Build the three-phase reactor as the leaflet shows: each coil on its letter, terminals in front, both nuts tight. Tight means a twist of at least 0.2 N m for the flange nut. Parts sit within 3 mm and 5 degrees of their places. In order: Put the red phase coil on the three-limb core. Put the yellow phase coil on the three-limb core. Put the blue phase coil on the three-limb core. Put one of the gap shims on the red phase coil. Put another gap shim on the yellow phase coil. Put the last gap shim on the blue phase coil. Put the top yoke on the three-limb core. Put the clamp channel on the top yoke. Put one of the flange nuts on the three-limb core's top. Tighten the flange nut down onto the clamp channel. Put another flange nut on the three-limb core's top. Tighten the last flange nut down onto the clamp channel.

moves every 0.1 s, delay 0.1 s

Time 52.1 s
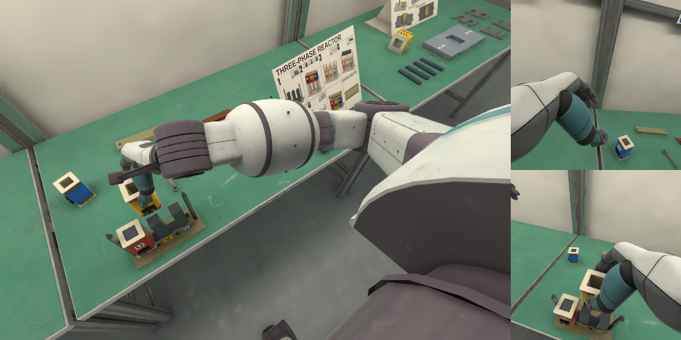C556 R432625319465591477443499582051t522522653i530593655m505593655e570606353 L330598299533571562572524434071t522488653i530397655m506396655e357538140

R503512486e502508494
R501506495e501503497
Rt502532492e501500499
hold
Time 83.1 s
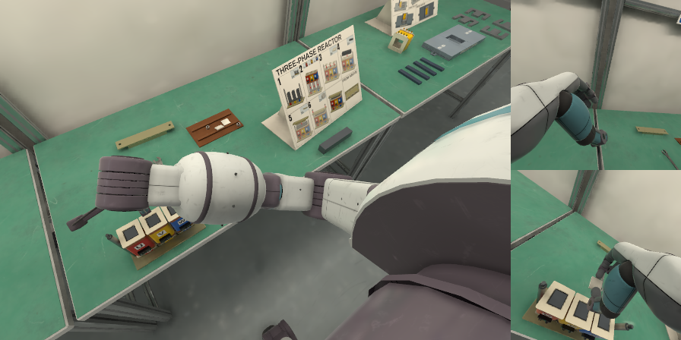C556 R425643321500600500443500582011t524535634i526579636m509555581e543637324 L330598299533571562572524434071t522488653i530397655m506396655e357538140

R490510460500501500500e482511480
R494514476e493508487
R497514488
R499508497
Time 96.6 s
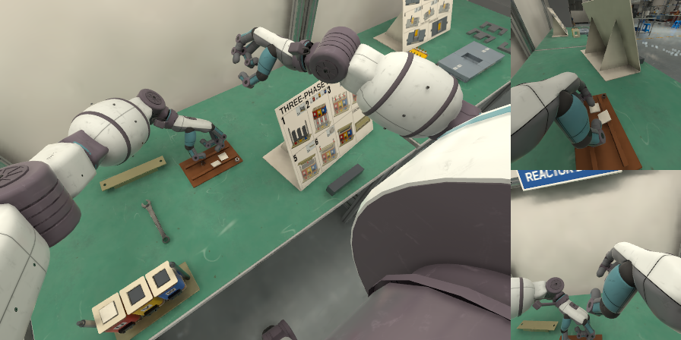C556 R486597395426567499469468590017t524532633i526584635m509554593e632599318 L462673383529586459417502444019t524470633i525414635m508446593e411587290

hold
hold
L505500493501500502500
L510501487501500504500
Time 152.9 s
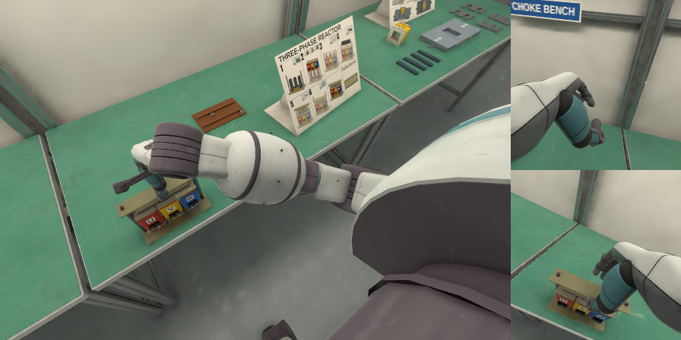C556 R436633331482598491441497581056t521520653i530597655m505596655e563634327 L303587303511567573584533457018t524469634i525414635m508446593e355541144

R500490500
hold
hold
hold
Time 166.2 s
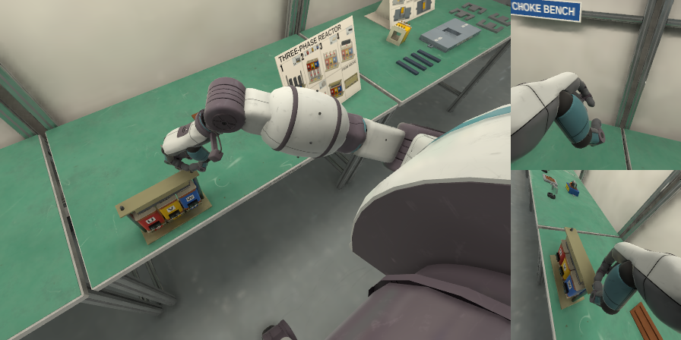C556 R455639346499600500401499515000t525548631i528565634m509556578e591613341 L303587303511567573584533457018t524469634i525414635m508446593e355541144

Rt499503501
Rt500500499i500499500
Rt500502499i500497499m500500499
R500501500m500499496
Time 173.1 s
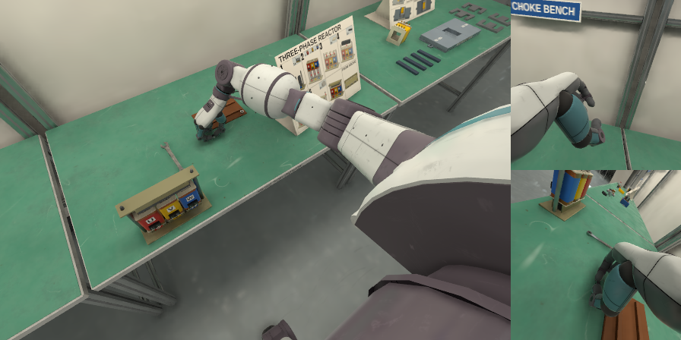C556 R456682412499600500417499444000t524542633i527572635m509554589e554608354 L303587303511567573584533457018t524469634i525414635m508446593e355541144

Rm500500496
Rm500500496
hold
Rm500500496
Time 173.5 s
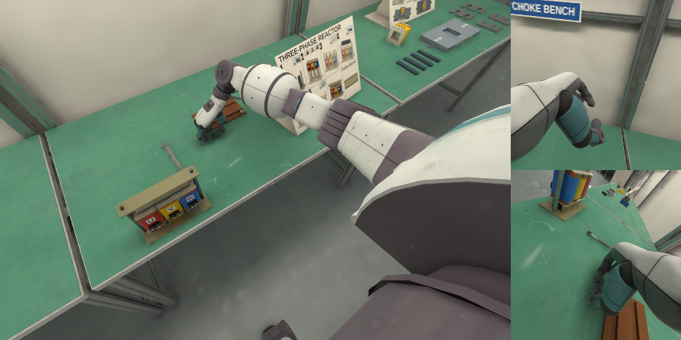C556 R456682412499600500417499444000t524543633i527572635m509554584e554608354 L303587303511567573584533457018t524469634i525414635m508446593e355541144

R500497500
R500493499t500503498i500496499m500501497
R499491497498503498500t500502499i500498500
R498491493495506497500m500501501
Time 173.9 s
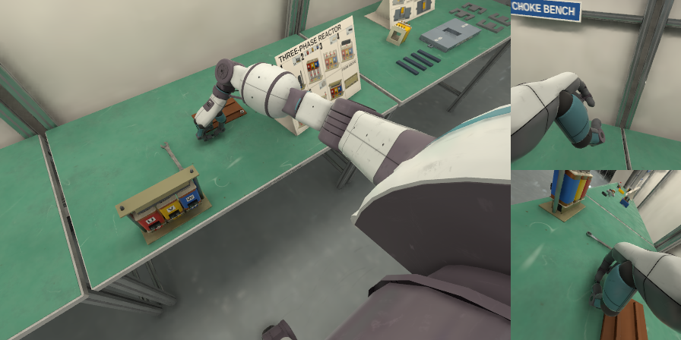C556 R456681412499600500417499444000t524543633i527572635m509554581e555608354 L303587303511567573584533457018t524469634i525414635m508446593e355541144

R498493490490511495500m500500503
R498496488484516493500
R497497487480521492500t500503499i500497499m500500501
R498498487478523493500i500498499
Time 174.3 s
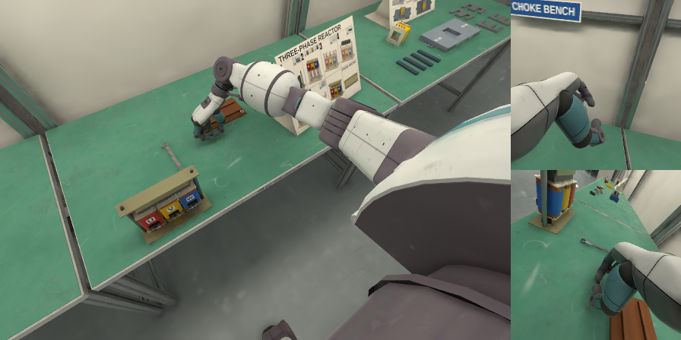C556 R456677408505599485409499459000t524542633i527572636m509555582e554608355 L303587303511567573584533457018t524469634i525414635m508446593e355541144

R500500487476524495500i501497498e502506496
R501502486476524497500m500500499
R502502486476524499500t501504498i501496498m500500498
R502503484476524501500t501505498m500501497
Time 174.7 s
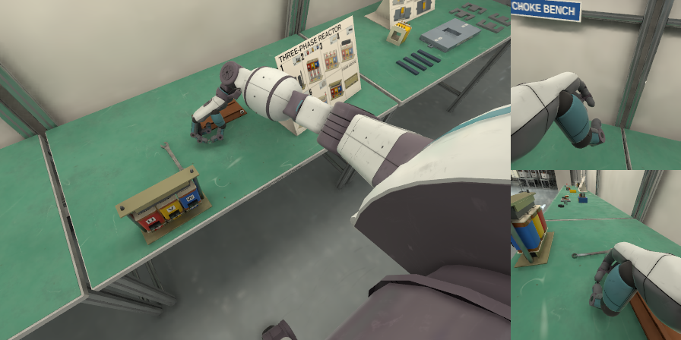C556 R455676400502587450400499494000t524543633i527572635m509555582e554610352 L303587303511567573584533457018t524469634i525414635m508446593e355541144

R502505484476524504500i500495498
R503506485478523506500
R503507486483518506500t501506497i501494497m500500499
R501507487488513505500
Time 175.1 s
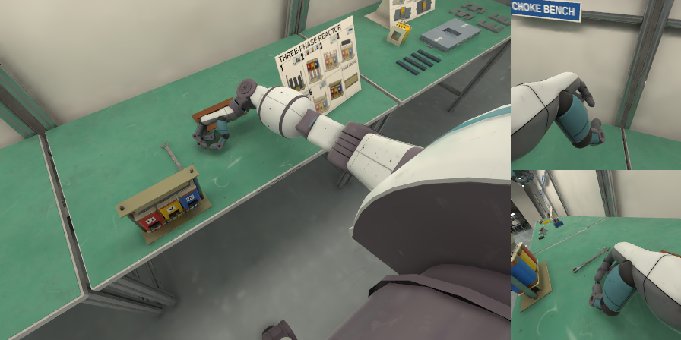C556 R455677393477564426404499529001t524543633i527572636m509556579e563620344 L303587303511567573584533457018t524469634i525414635m508446593e355541144

R500508490493508503500
R500509494
R500507498499501501500
R500506499t501505498i501495498
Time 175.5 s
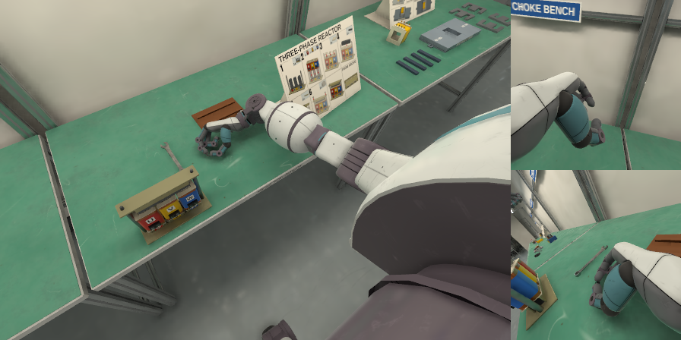C556 R455680389465553423409499541001t524543633i527572636m509556579e567625337 L303587303511567573584533457018t524469634i525414635m508446593e355541144

R500504500t500502499i500498499
Rt500499500i500501500
hold
Rt500498500i500502500
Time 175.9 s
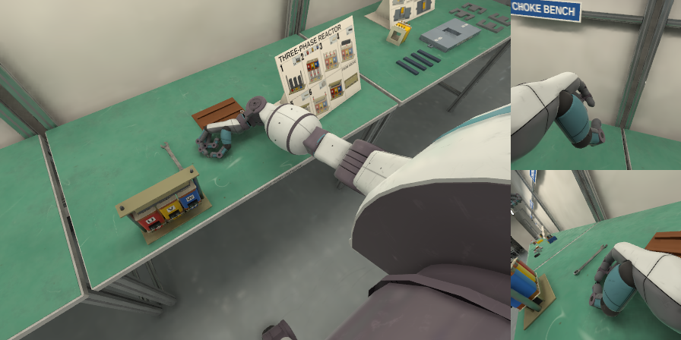C556 R455681389464553423409499541001t524543633i527572636m509556578e566626337 L303587303511567573584533457018t524469634i525414635m508446593e355541144

hold
Rt500496500i499503500
Rt500496500i499506500m500499504
Rt500497500m500499507
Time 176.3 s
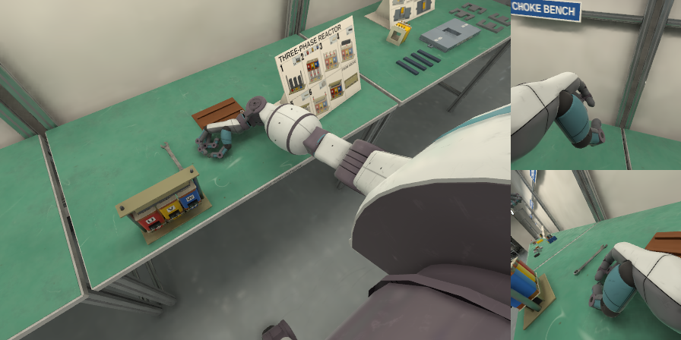C556 R455681389464553423409499541004t524540633i527574636m509556578e566626337 L303587303511567573584533457018t524469634i525414635m508446593e355541144

Rm500497510
Rm500500513
Rm500501512
Rm499503511
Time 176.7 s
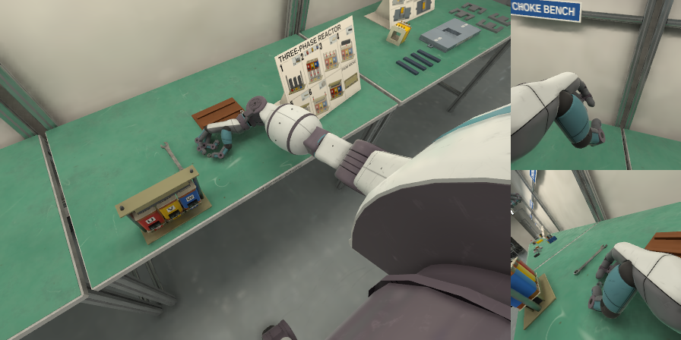C556 R455681389464553423409498542008t524537633i526579636m509552588e567626337 L303587303511567573584533457018t524469634i525414635m508446593e355541144

Rm499504508
Ri500499499
Rm500502504
Rm500502503
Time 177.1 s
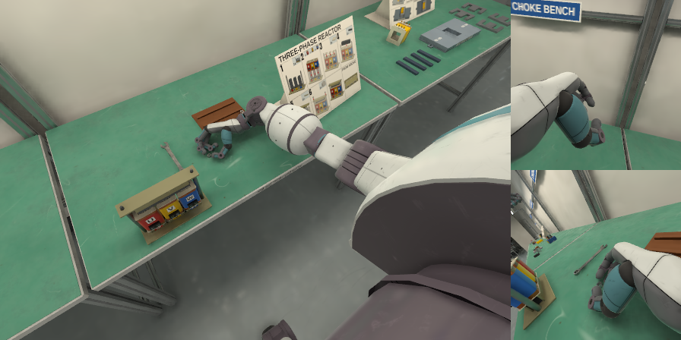C556 R455681389464553423409498542009t524537633i526579635m508555598e567626337 L303587303511567573584533457018t524469634i525414635m508446593e355541144

R499501500t500501500i500499500m500500498
R499496500i500498500m500500496
R499490500500499499500t501504499i501496499m500499495
R500486501504500498500t501505498i501495498m500499496e513492505
R501485502509500496500t500500501i500501500m500499498
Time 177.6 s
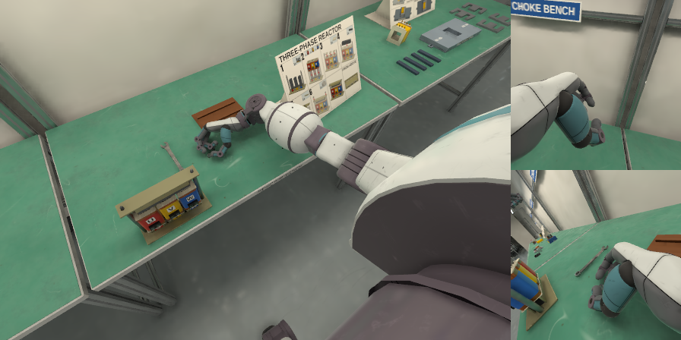C556 R455678388465554424409499541005t524539633i527576635m508555594e568625337 L303587303511567573584533457018t524469634i525414635m508446593e355541144

R503487503515500493500t500498501
R503488504521500490500
R504490506525500489500
R504492508527500488500
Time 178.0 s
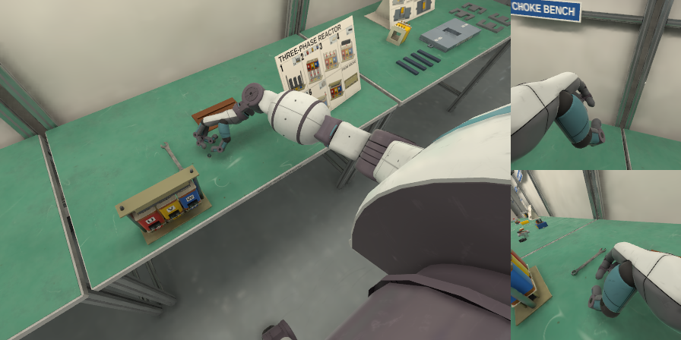C556 R456674391473576441409499541006t524539633i526578635m508554593e578619340 L303587303511567573584533457018t524469634i525414635m508446593e355541144

R504495508528500487500
R504496508528500488500
R504498507526500489500
R504499506523500490500
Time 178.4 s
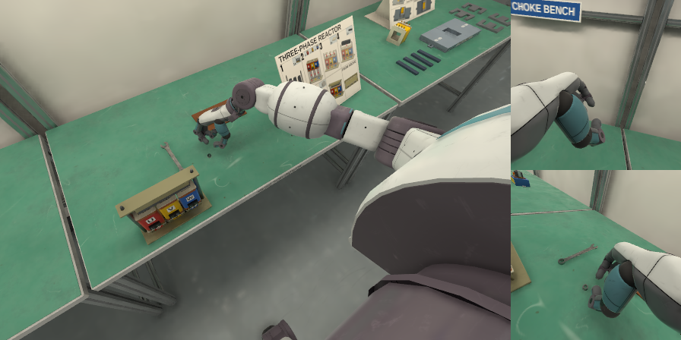C556 R459673396489597477409499541007t524539633i526578635m508554593e587611344 L303587303511567573584533457018t524469634i525414635m508446593e355541144

R503500508517500492500
R503501508512500495500
R502501506506500497500
hold
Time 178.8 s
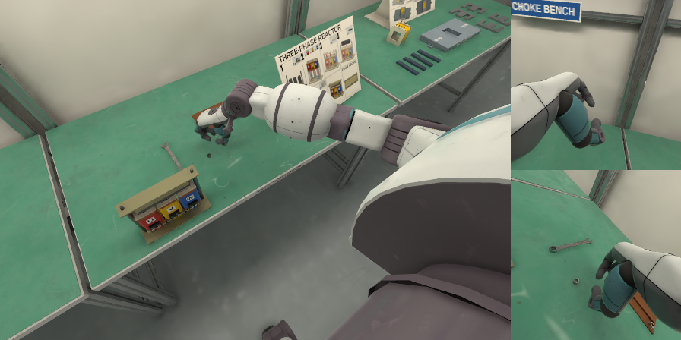C556 R460673400498600500409499541007t524539633i526578635m508554593e589610345 L303587303511567573584533457018t524469634i525414635m508446593e355541144

hold
hold
R496502491500503500500
R491504483500507500500
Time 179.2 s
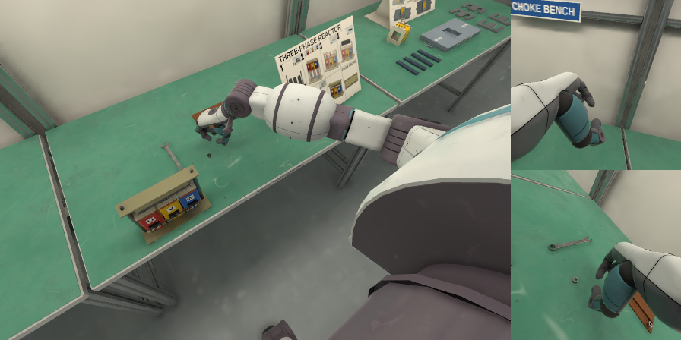C556 R461673400499600500409499541007t524539633i526578635m508554593e589610345 L303587303511567573584533457018t524469634i525414635m508446593e355541144

R488508479500510500500
R489511480500511500500
R492512487501508500500
R496511494501504500500
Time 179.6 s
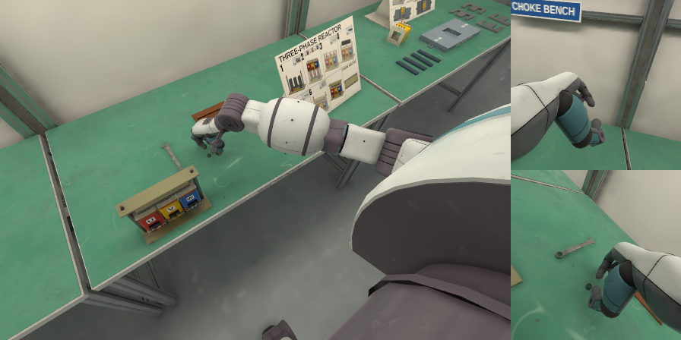C556 R456677391499600500416499554007t524539633i526578635m508554593e587616340 L303587303511567573584533457018t524469634i525414635m508446593e355541144

R499508498
R500507499
R500505500
R500504500
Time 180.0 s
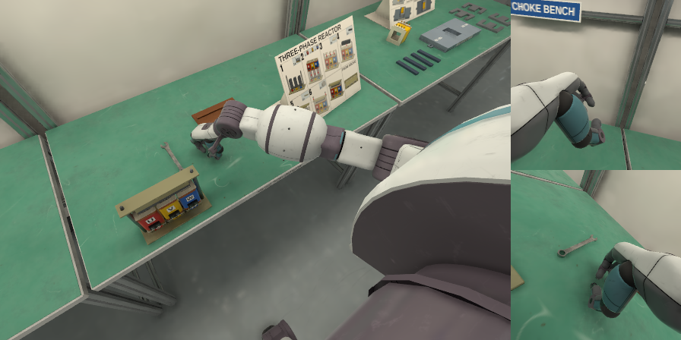C556 R455681391499600500417499556007t524539633i526578635m508554593e586619338 L303587303511567573584533457018t524469634i525414635m508446593e355541144

R500504500
R501504500
hold
hold
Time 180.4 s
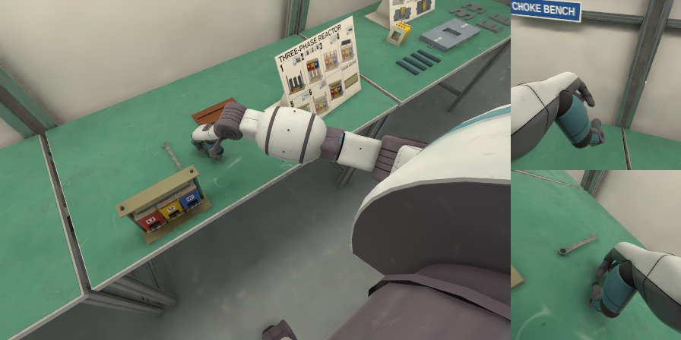C556 R456682391499600500417499556007t524539633i526578635m508554593e586619337 L303587303511567573584533457018t524469634i525414635m508446593e355541144

Rt500503500i500499500
Rt500506500i500496500
hold
Rt500504500i500495500
Rt500503500i501495500
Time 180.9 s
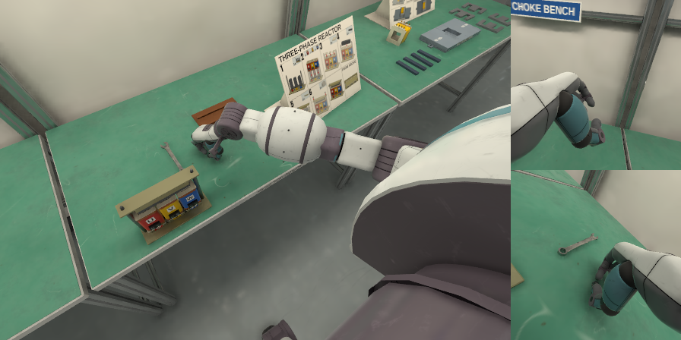C556 R456682391499600500417499556001t524543633i527575635m508554592e586619337 L303587303511567573584533457018t524469634i525414635m508446593e355541144

hold
Rt500499500i500498500
Rt500500499i500499499
Rt500503498i500497498m500500497
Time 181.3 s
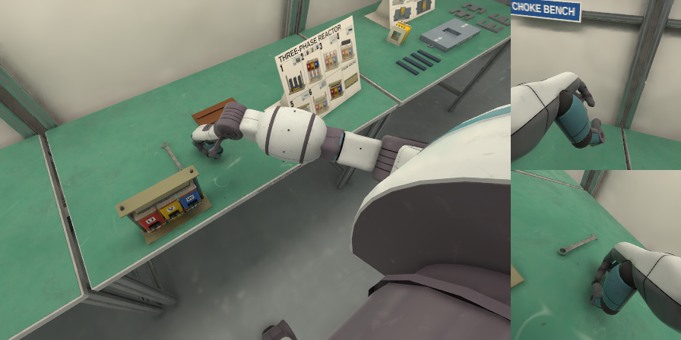C556 R456682391499600500417499556000t524544634i527572636m508554592e586619337 L303587303511567573584533457018t524469634i525414635m508446593e355541144

Rt501505497i501496497m501500496
hold
Rt501506498i501495498m500500496
Rm500500496
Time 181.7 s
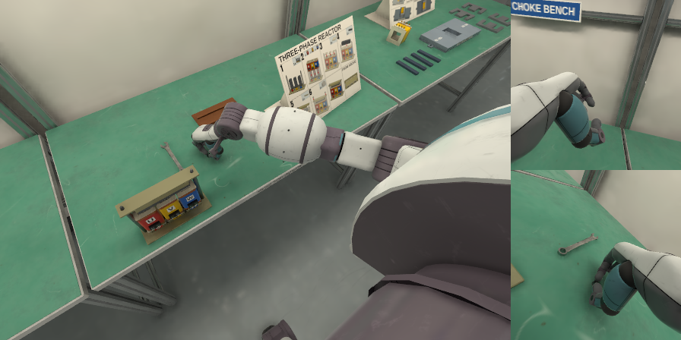C556 R456682391499600500417499556000t524544633i527572635m509554589e586619337 L303587303511567573584533457018t524469634i525414635m508446593e355541144

Rm500500496
Rm500500496
R500499500
R500496500m500500496
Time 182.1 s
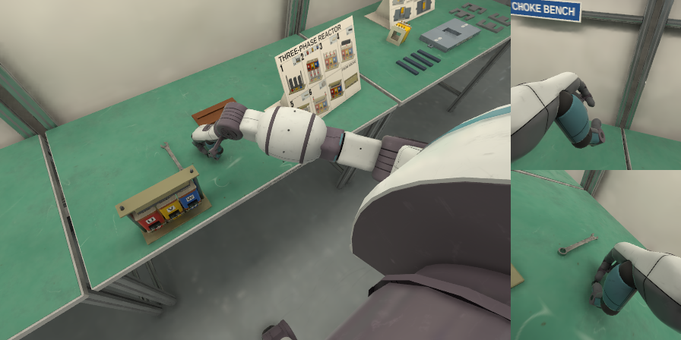C556 R456682391499600500417499556000t524544634i527572636m509554584e586619337 L303587303511567573584533457018t524469634i525414635m508446593e355541144

R500491500
R500484499
R500477497499499500500m500501498e504490508
R499467490499496500500e507486511
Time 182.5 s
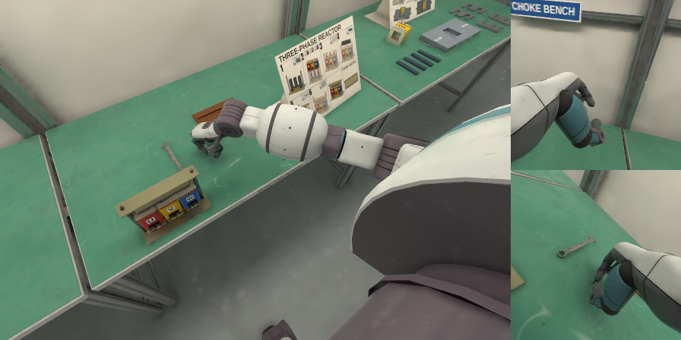C556 R456678391499600501417499556000t524544634i527572636m509554581e586618338 L303587303511567573584533457018t524469634i525414635m508446593e355541144

R499457483500493499500e509483511
R498451473500490500500e510482511
R499449465500488500500
R499452457499486499500
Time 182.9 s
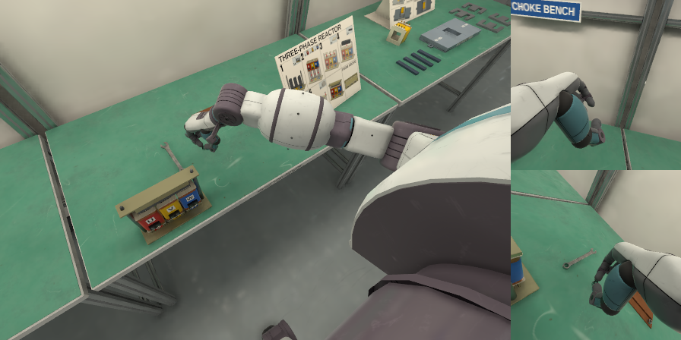C556 R455660383499600501412498547000t524544634i527572636m509555579e590611343 L303587303511567573584533457018t524469634i525414635m508446593e355541144

R498452454499486499500
R498455452499486500500
R498461452499486500500
R498473454498489499500
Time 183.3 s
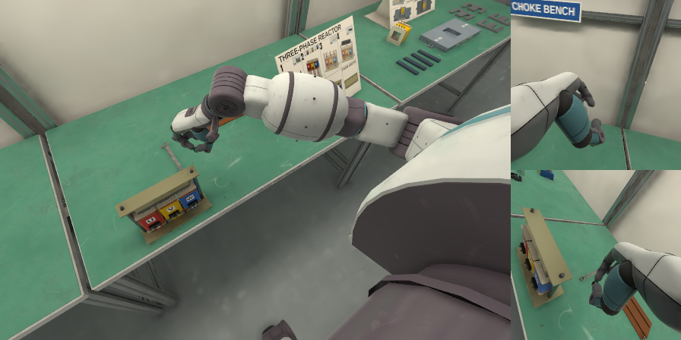C556 R455640364499600502404498529000t524544634i527572636m509555579e593605346 L303587303511567573584533457018t524469634i525414635m508446593e355541144

R498486460498493499500
R498501474499496500500
R499512488499498500500
R500511496
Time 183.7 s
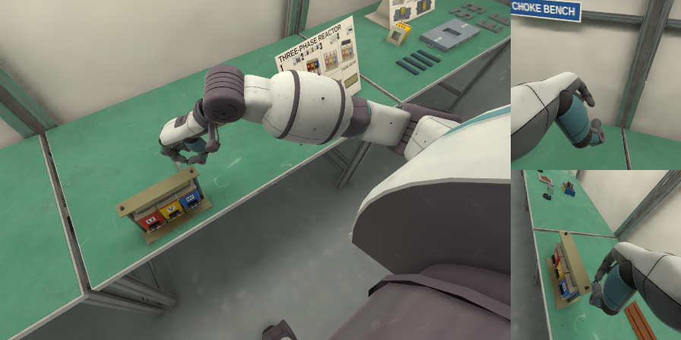C556 R455633347499600501401499517000t524544634i527572636m509555579e592605347 L303587303511567573584533457018t524469634i525414635m508446593e355541144

hold
hold
hold
hold
R500502500
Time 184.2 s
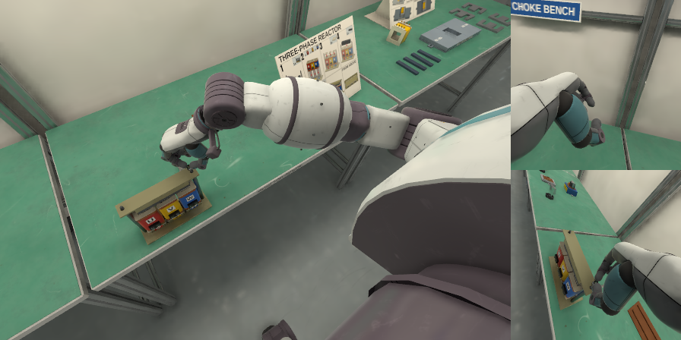C556 R455636346499600500401499517000t524544634i527572636m509555579e592606346 L303587303511567573584533457018t524469634i525414635m508446593e355541144

R501504501
R501505500
R500505500
R500504500
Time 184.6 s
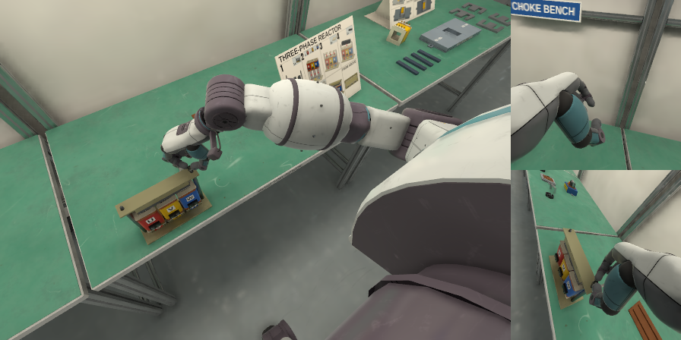C556 R455638346499600500401499517000t524544634i527572636m509555579e593606346 L303587303511567573584533457018t524469634i525414635m508446593e355541144

R500503500
R500502500
R500502500
R500500500
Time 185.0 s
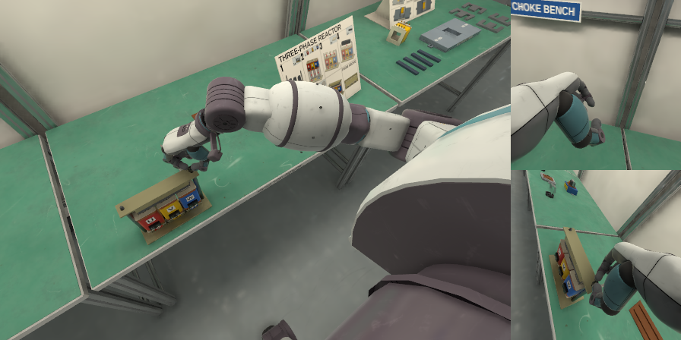C556 R455639346499600500401499517000t524544634i527572636m509555579e593606345 L303587303511567573584533457018t524469634i525414635m508446593e355541144

hold
Rt501506497i501493497m500501499
hold
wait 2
Rt501504498i501497498m500500501
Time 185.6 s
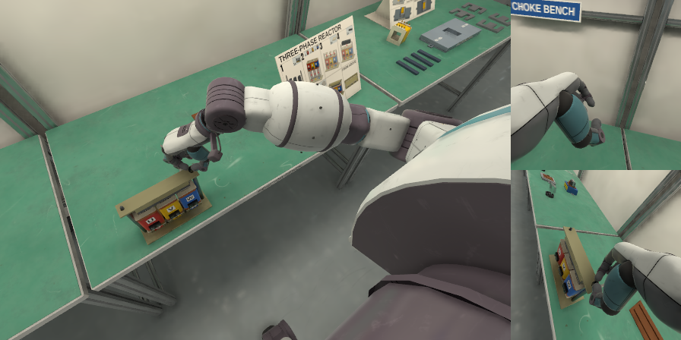C556 R455639346499600500401499517000t524544634i527571636m509556578e593606345 L303587303511567573584533457018t524469634i525414635m508446593e355541144

Rt500497500i501503500m500500503
Rt499495500i501505500
Rt495496500i504504500m500500504
Rt491500500i508500500
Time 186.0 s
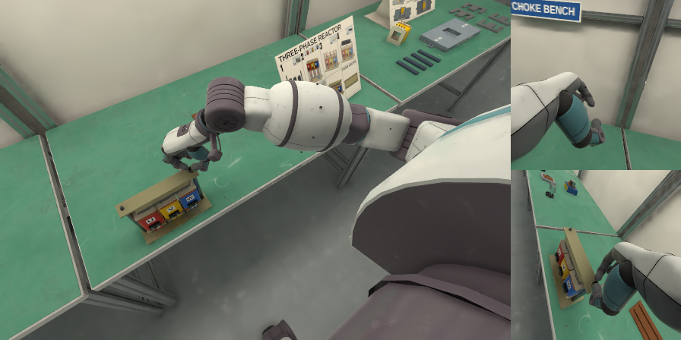C556 R455639346499600500401499517002t524543634i528573636m509556581e593606345 L303587303511567573584533457018t524469634i525414635m508446593e355541144

Rt489505500i510495500m500499503
Rt491506500i507494500
Rt497507500i502494500m500500502
Rt503507499i497493498
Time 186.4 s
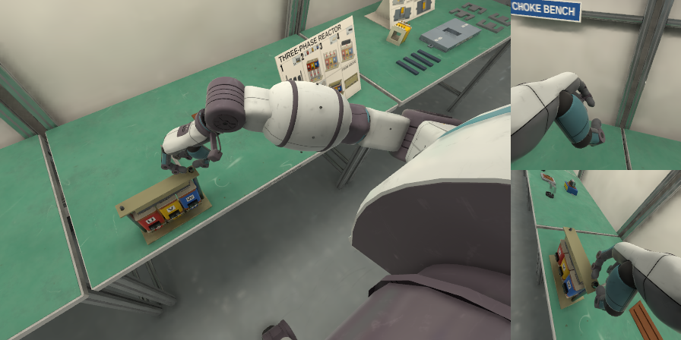C556 R455639346499600500401499517000t513544634i538571636m509555584e593606345 L303587303511567573584533457018t524469634i525414635m508446593e355541144

Rt507508498i495492497
Rt507505499i496494498m500500501
hold
Rt507504498i496495497
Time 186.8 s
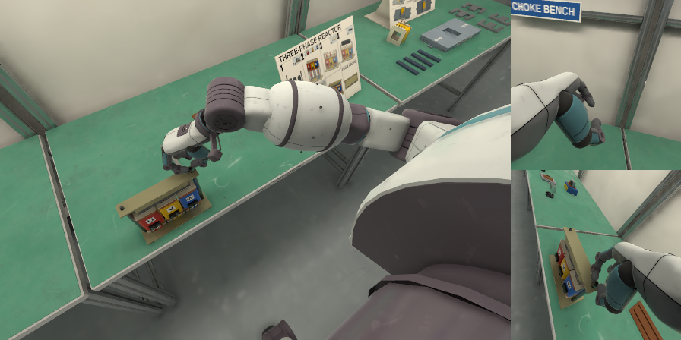C556 R455639346499600500401499517000t514549634i536568636m509556585e593606345 L303587303511567573584533457018t524469634i525414635m508446593e355541144

Rt508504497m500500501
Rt509504497i495496497
R500501499t509505496i495496496
Rt508506496
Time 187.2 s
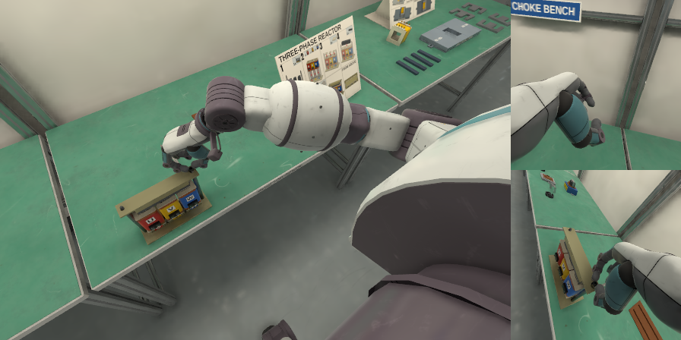C556 R455639346499600500401499517000t518546635i533569637m509556586e593606345 L303587303511567573584533457018t524469634i525414635m508446593e355541144

Rt507506496i497495496
Rt506507496i499494497
Rt503499499i499501499
Rt502497499i500504499
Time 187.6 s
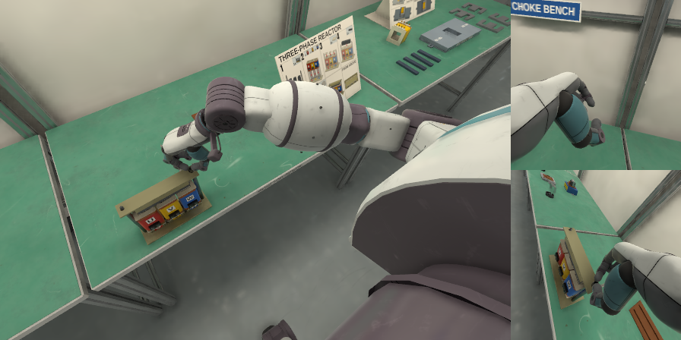C556 R455639346499600500401499517000t523544635i527571637m509556586e593606345 L303587303511567573584533457018t524469634i525414635m508446593e355541144

Rt501495499i499505499
Rt497496500i501504500
Rt492499500i506501500
Rt488504500i510497500
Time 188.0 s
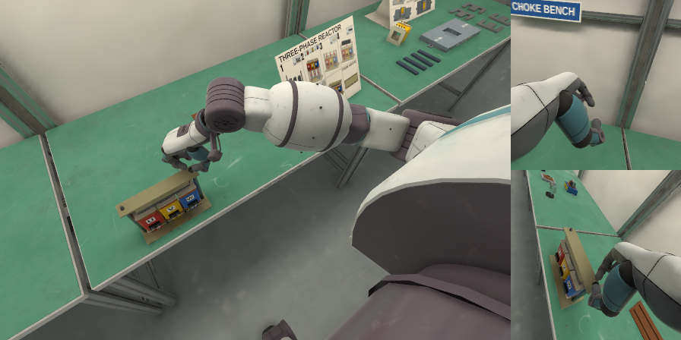C556 R455639346499600500401499517005t525540634i527575636m509556586e593606345 L303587303511567573584533457018t524469634i525414635m508446593e355541144

Rt489506500i511494500
Rt494507500i506493500
Rt501507499i500493499
Rt506508499i495492498
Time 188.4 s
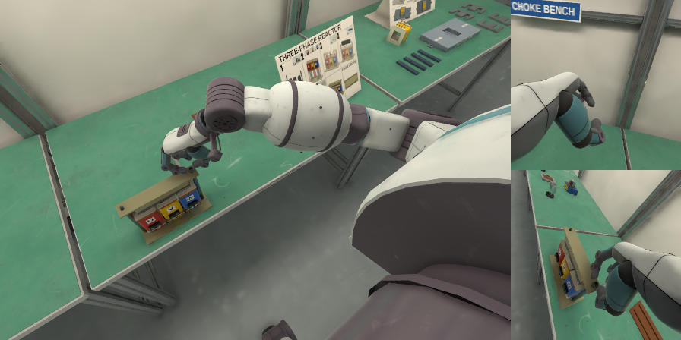C556 R455639346499600500401499517000t512545634i539570636m509556586e593606345 L303587303511567573584533457018t524469634i525414635m508446593e355541144

Rt507508498i495493497
Rt506505499i496496499
Rt507504498
Rt508504497i496496497
